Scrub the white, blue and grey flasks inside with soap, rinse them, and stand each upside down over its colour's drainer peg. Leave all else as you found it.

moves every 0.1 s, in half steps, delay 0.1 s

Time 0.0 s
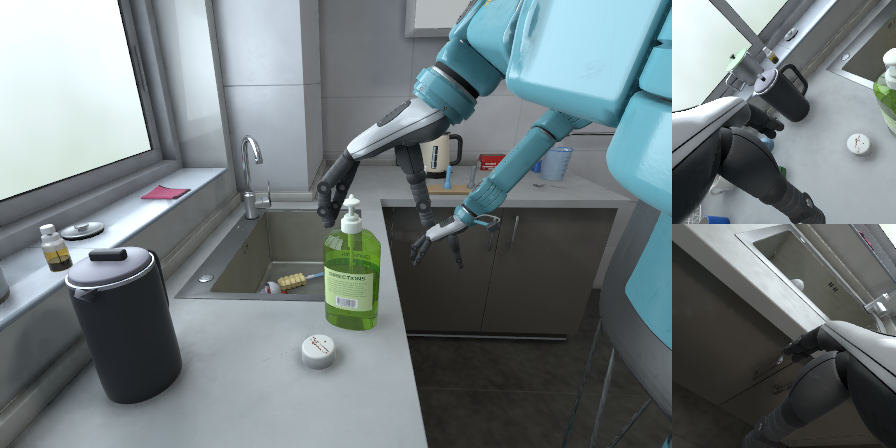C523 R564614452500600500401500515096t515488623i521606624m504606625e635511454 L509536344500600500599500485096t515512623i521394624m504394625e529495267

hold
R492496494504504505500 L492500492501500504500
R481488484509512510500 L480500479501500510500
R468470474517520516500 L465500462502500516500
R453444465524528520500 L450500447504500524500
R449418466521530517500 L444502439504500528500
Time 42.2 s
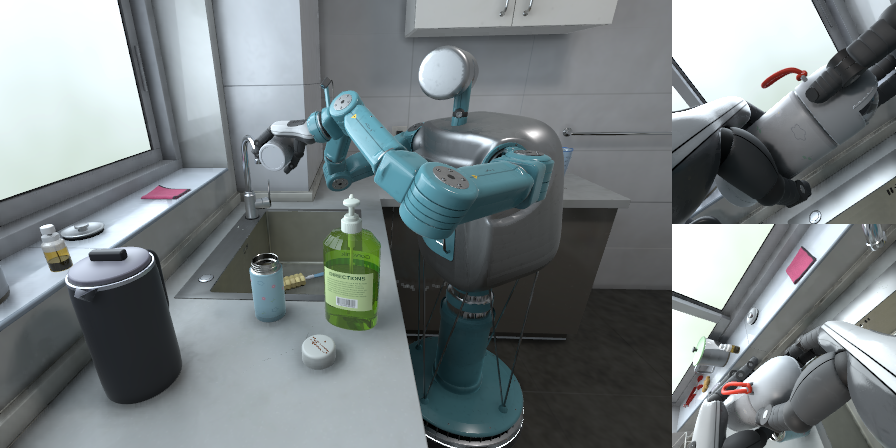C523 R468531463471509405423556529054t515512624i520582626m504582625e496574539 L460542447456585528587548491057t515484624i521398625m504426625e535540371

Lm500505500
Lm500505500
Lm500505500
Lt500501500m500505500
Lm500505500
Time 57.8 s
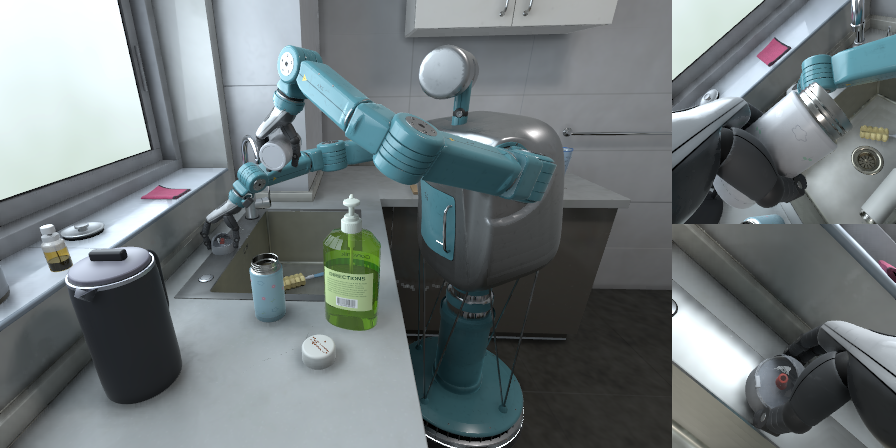C523 R410609474500600492400500498060t516509624i522584625m504583625e492554524 L465543446522597513596481479038t515478622i521408628m504441625e526524390

Rt500495500i500505500m500506500
Rt500489500i500511500m500510500
Rt499488500i500513500m500512500
Rt499493500i500507500m500507500
Ri499501500
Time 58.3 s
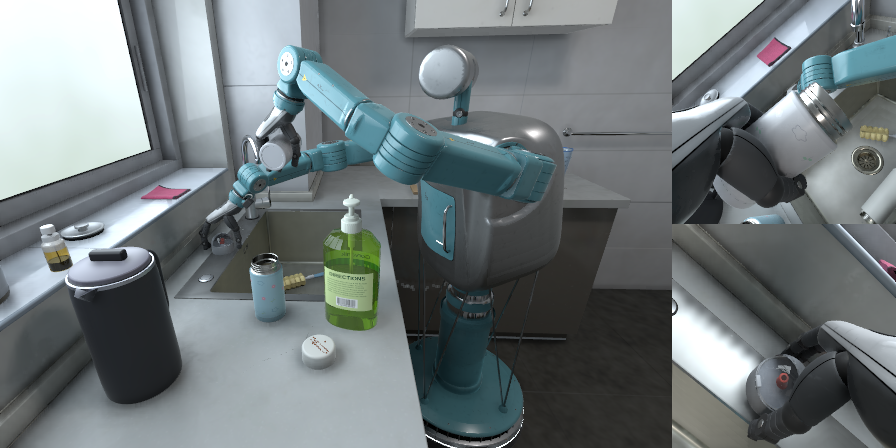C523 R410609474500600492400500498083t515498624i522597625m504595626e492554524 L465543446522597513596481479038t515478622i521408628m504441625e526524390

Rt500501500i499497500
hold
Ri500499500
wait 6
R500496500
R501478502
R501456504
R499434504
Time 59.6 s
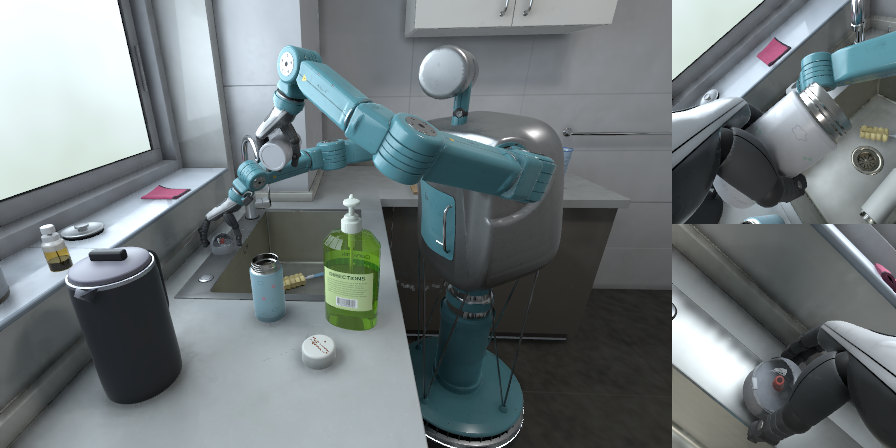C523 R410606475500600492400500498083t515498624i521595625m504596626e492554525 L465543446522597513596481479038t515477622i521408628m504441625e526524390

R499422504
R502430506
R501446504
R501470502
hold
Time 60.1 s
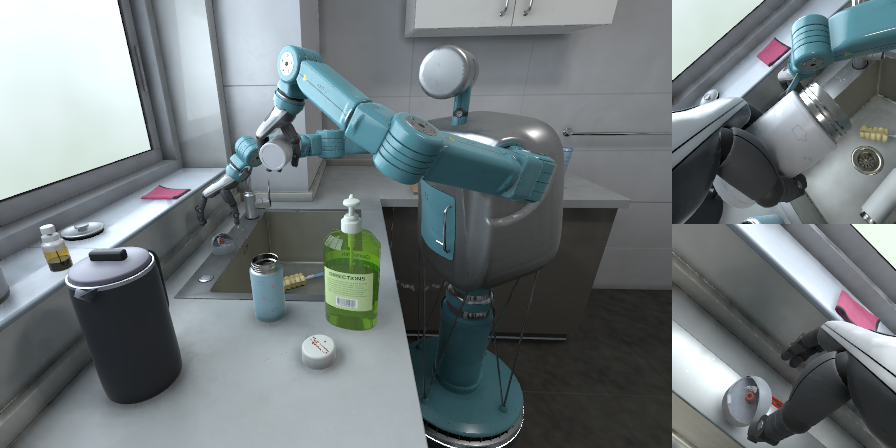C523 R410589476500600491400500498083t515498624i521595625m504596626e491545528 L465543446522597513596481479038t515477622i521408628m504441625e526524390

hold
L500498500
R502498501499498498500t500497500i500503500m500503500
R509480504494496493500t500496500i500504500m500504500 L500498508502492499500
R519456509484494488500 L499500519506482500500
R531430516474490482500 L498502532510474499500
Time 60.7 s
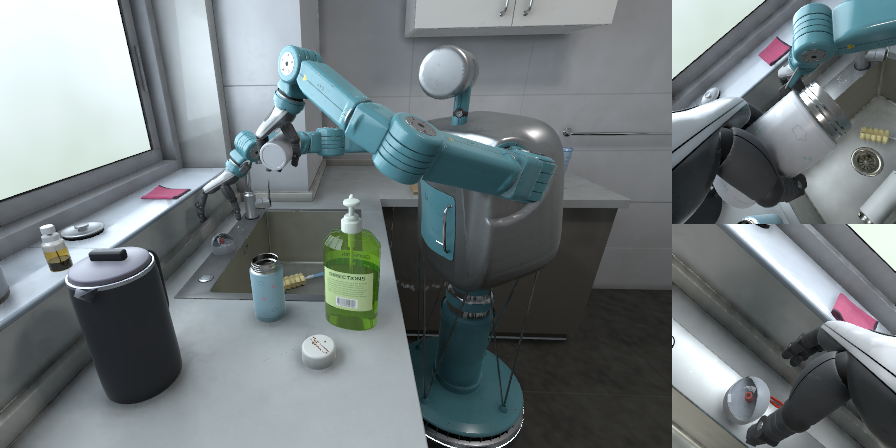C523 R412586476503599489400503496089t515495624i521599625m504599626e491544529 L465543447522596515597481482038t515477622i521408628m504441625e526524390

R541414522468488476500 L497502540514466498500
R551402526463484473500 L496502547516458498500
R555398528462482473500 L498504552518454499500
R558396532462482473500 L498504554520452499500
R558398532462482473500 L498506554522454498500
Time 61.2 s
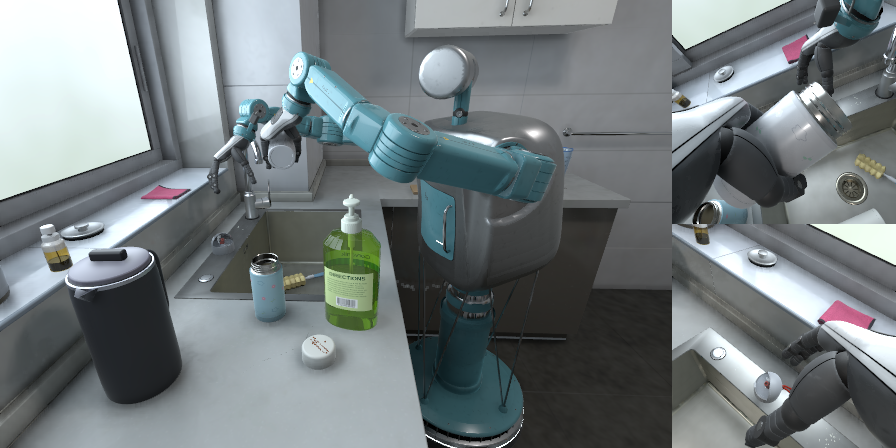C523 R425562481527588461404520480090t515494624i521599625m504600626e491538545 L464544460514593535597480515038t515477622i521408628m504441625e524525394

R560398529460482474500 L498508554522454498500e494496522
R560402529460482474500 L498510552522454498500
R557406528462484475500 L499510548522458498500
R553414525465484478500 L499514540520464499500
R543434519472486483500 L498512530516474500500
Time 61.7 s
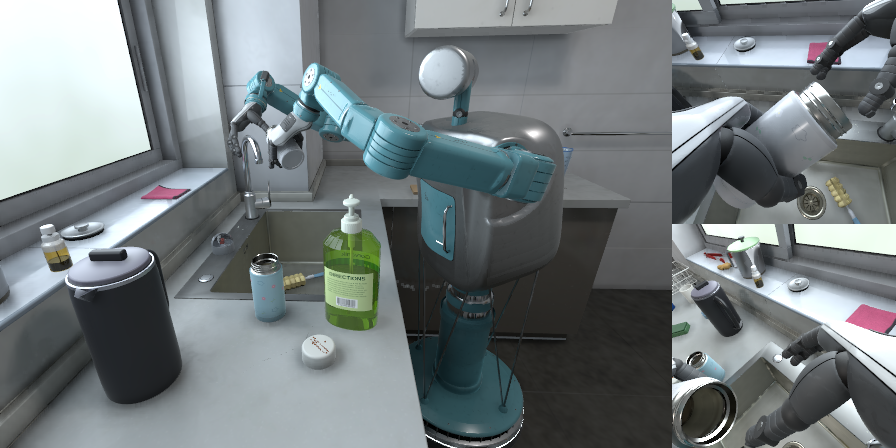C523 R441535488551562441414529457090t515494624i521599625m504600626e493535555 L463546474497583555584472547038t515477622i521408628m504441625e522525400

R530454512480490487500 L500508521512482499500
R516476506487494491500 L501502510506490500500
R507492502 L501500504502496499500
hold
hold
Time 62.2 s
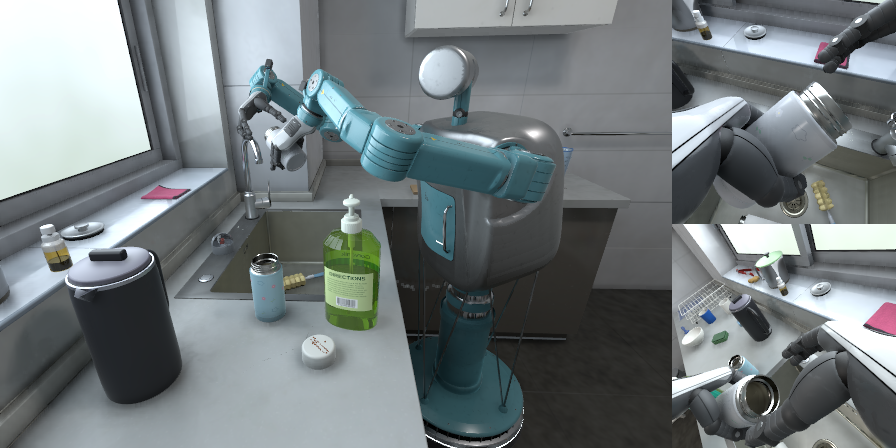C523 R447526490559550437420530448090t515494624i521599625m504600626e494535558 L463547478491579561577468554038t515477622i520408628m504441625e521527403

R512510484t500503500i500497500m500498500
R527522470502502501500t500505500i500495500m500496500
R532526466m500496500
R531524469t500503501m500499500
R527524472t500512501i500493501m500496500
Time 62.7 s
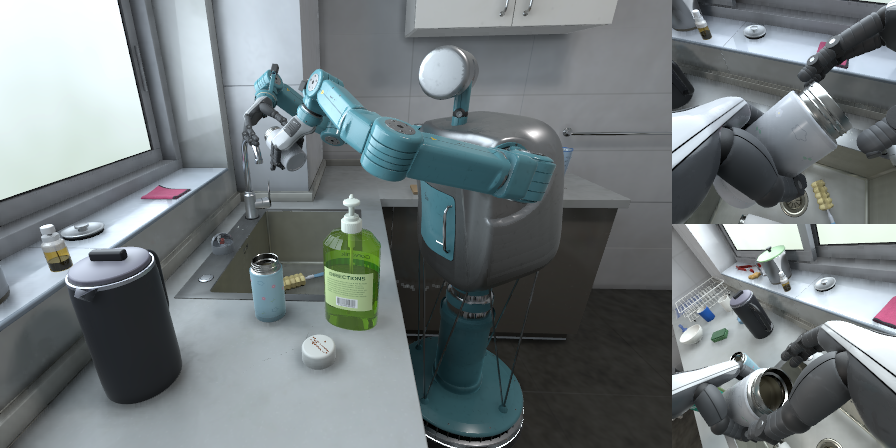C523 R452530485558551437419530449082t515499624i521594625m504596626e495539561 L463547478491579561578468554038t515477622i520408628m504441625e521527403

R524520475t500502500i500499500m500499500
R514512484t500507500i500496500m500498500
Rt500494499i500504499m499500500
hold
hold
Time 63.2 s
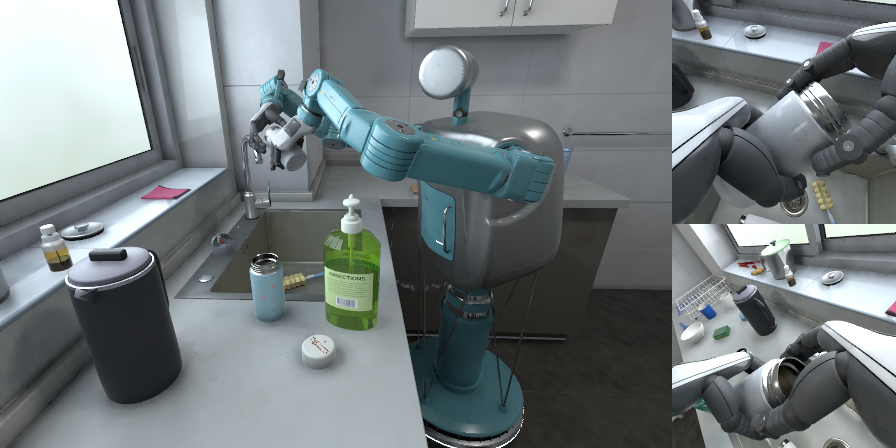C523 R456534480558551437419530449075t515503625i521592625m504594626e495542563 L463547478491579560578468554038t515477622i520408628m504441625e521527403

Rt500503500i500495500m500495500
hold
Ri500494500m501495500
Rt500504500i500495500m501495500
Ri500495500m500495500
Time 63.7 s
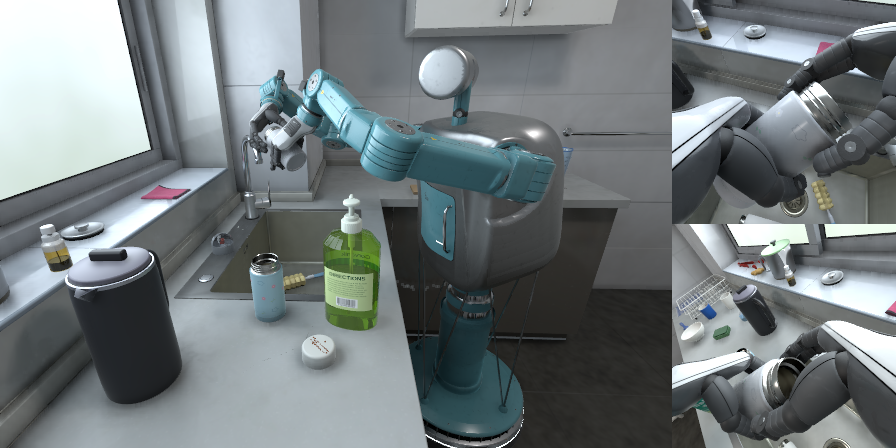C523 R456534480558551437419530449069t515504625i521588625m504589626e495542563 L463547478491579560578468554038t515477622i520408628m504441625e521527403

Rt500503500i500494500m500495500
Rt500503500i500495500m500495500
Rt500503500i500495500m500495500
Rt500504500i501500500m500495500
Rt500506500i500496500m500498499
Rt501522497i500486498m500493498
Rt502536493i499476496m500488497
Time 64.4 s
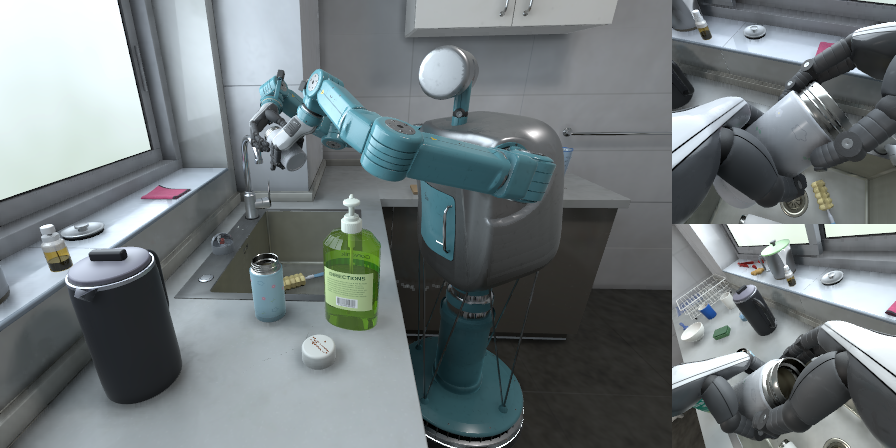C523 R456534480558551437419530449059t516508625i521582625m504582626e495542563 L463547478491579560578468554038t515477622i521408628m504441625e521527403

Rt502540491i499474495m500486497
Rt502541489i499471493m501483496
hold
hold
Rt502541489 Lt502472493
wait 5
Lt501486498i500506501m500503499
Lt501500500i500499500m500501500
Lt500501500m500499500
Lt500501500i500499500m500499500
Lt500501500m500498500
Li500501500m500497500
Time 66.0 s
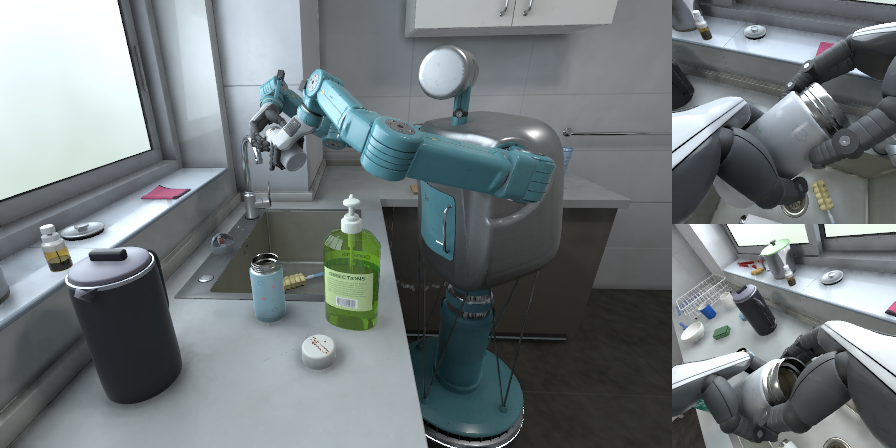C523 R456534480558551437419530449055t516510625i522580625m504581625e495542563 L463547478491579560578468554044t514481623i521405627m504439625e521527403

Lt500512501i500496499m500487499
Lt500522501i500492498m500481500
Lt501529499i501488496m500469500
Lt501520499m500473501
Lt501510500i500496499m500477500
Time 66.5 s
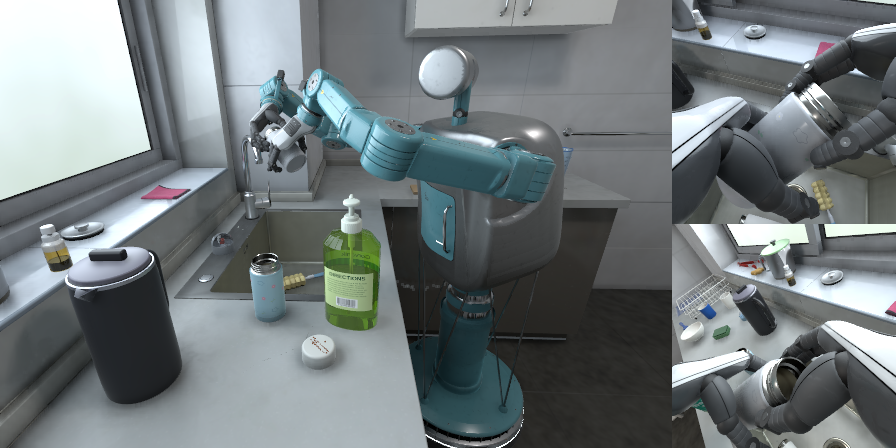C523 R456534480558551437419530449055t514510624i522579625m504581625e495542563 L463547478491579560578468554086t515506623i521398625m504412626e521527403

Lt500501500i500497499
Rt505542489 Lt500499501
hold
hold
hold
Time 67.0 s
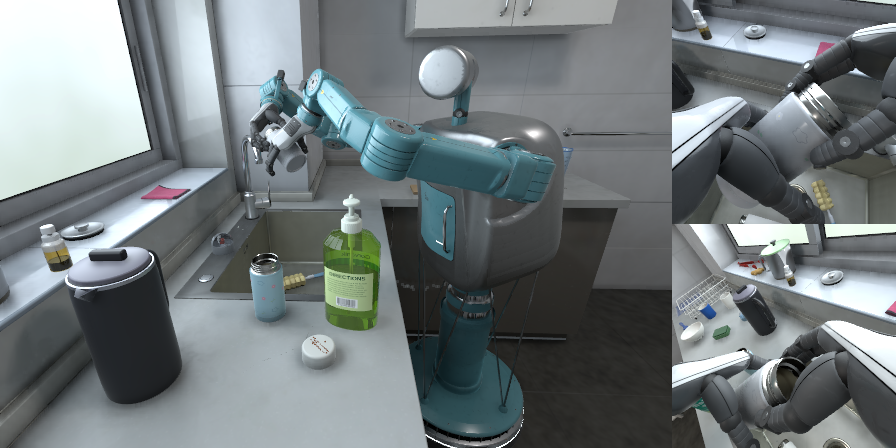C523 R456534480558551437419530449055t515510624i522579625m504581625e495542563 L463547478491579560578468554096t515511623i521395624m504395626e521527403

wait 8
Rt506542489m500484497
hold
hold
Li500501501
hold
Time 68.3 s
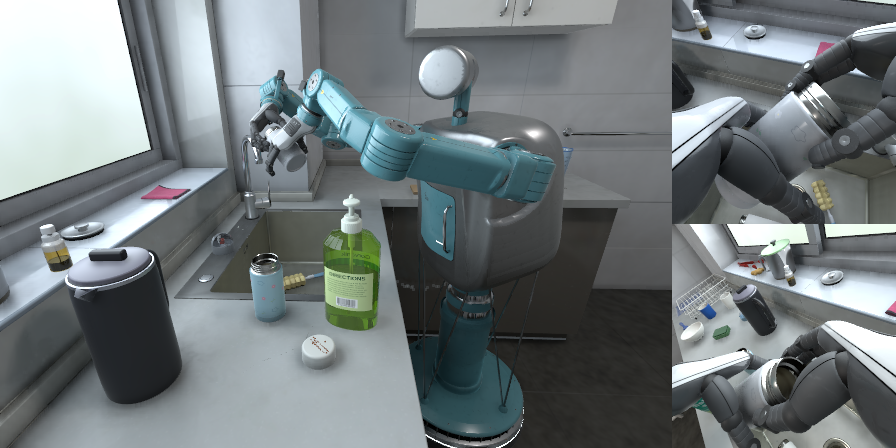C523 R456534480558551437419530449055t517510625i521580625m504580625e495542563 L463547478491579560578468554096t515511624i521394624m504395626e521527403

hold
L500490492
L502474479
L505456465
L509442456
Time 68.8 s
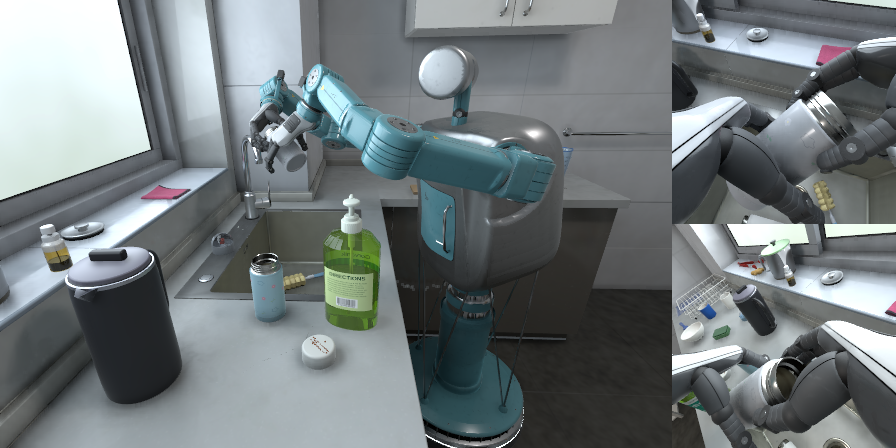C523 R456534480558551437419530449055t517510625i521580625m504580625e495542563 L463544475491579560577468554096t515511624i521397625m504395626e522526402

Rt502542489 L509440456
L506450461
L503466474
hold
hold
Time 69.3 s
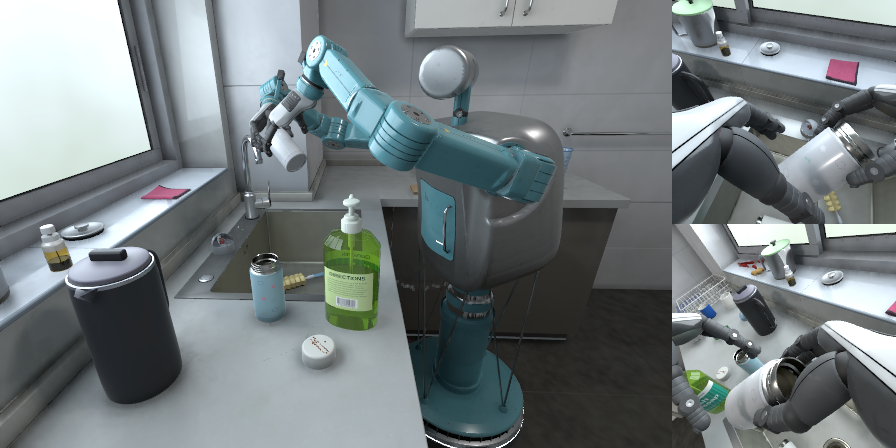C523 R456534480558551437419530449055t516510625i521579625m504580625e495542563 L464531466491579561578468554096t515511624i521397625m504395626e525520397

hold
hold
R487508504509508502500
R469520508519516503500
R452532513532528504500
R438542517541536505500
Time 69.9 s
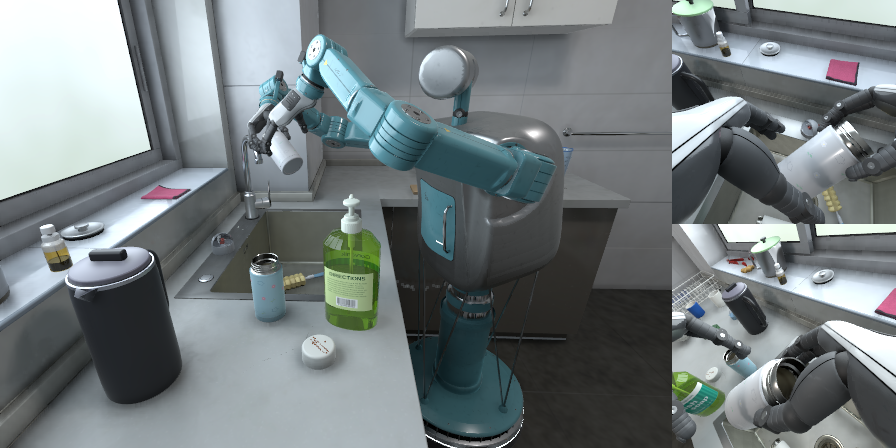C523 R453536481554556437416532456055t516510625i521579625m504580625e495541562 L464531466491579560578468554096t515511624i521397625m504395626e525520397

R431548521546540508500
R428552524548542510500
R428556526548544510500
R430558525549546511500
R432560525549546511500
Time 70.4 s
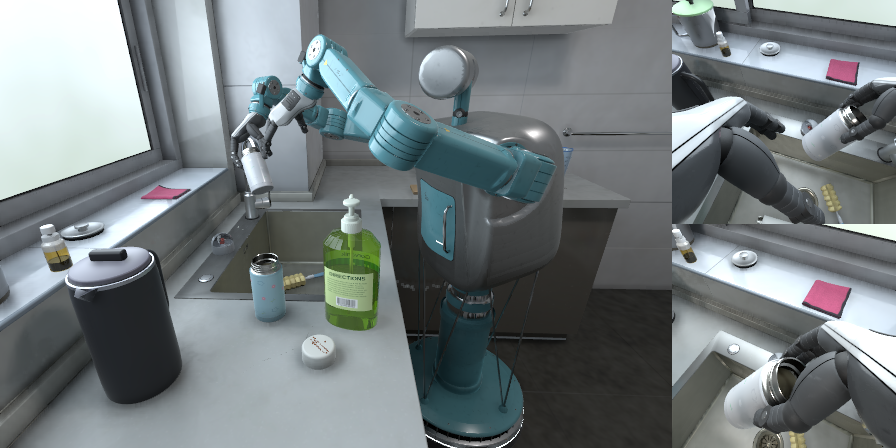C523 R434550487529582450406535503055t516510625i521580625m504580625e494533555 L464531466491579560578468554096t515511624i521397625m504395626e525520397

R434564524549546511500
R438572525549546513500
R444582524548544516500
R458590520539536514500
R471590516528526513500
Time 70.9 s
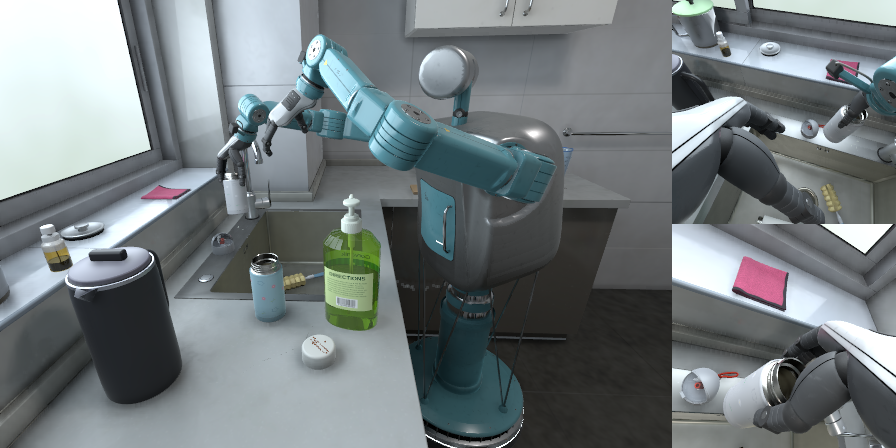C523 R416570496505599484416513552055t516510625i521579625m504580626e491532536 L464531466491579560578468554096t515511624i521397625m504395626e525520397

R486580510515514508500
R495564504
R500544500
R499530498
R501516498
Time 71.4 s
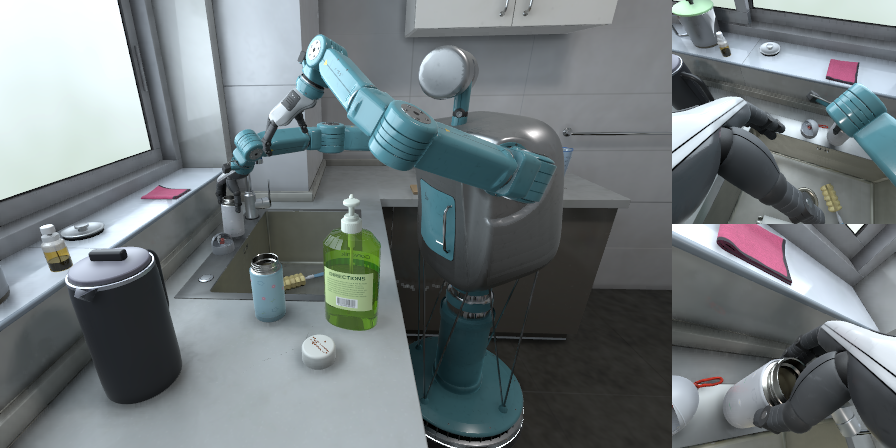C523 R412588498498600496422501563055t516510625i521579625m504580626e491541530 L464531466491579560578468554096t515511624i521397625m504395626e525520397

hold
R501504502
L500500500
Rt502532494i498479496m501488498
Rt500511499i499493499m501496499
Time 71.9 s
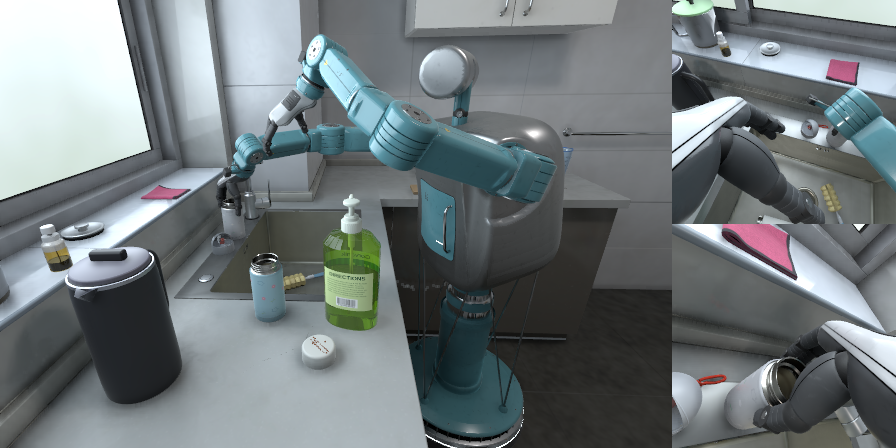C523 R412590498498600496422500563055t516510625i521579625m504580626e491542530 L465531466491579560578468554096t515511624i521397625m504395626e525520397

Rt500499500i500501500m500501500
Rt500499500i501501500
Rt500499500i500502500m500502500
R500500500t500499500i500502500m500503500
Rt500495500i500506500m500506500
Rt499492499i500510500m500510500
